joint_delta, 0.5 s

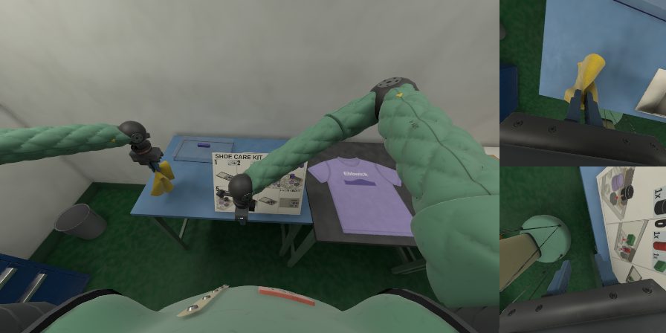R joints 90 21 -122 130 -112 66 29, 443 29 123, 0 0 -100, 100 -8 0, 45. L joints 96 71 -117 116 -98 70 45, 643 436 185, 0 0 -100, -3 -100 0, 8. Torso joints 818. Base. Head 0 48. Camera 141 5 775, 66 0 -75, 0 -100 0

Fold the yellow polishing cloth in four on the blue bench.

R498499499499497500501500 L503412510451532498526497 T503 B500500500
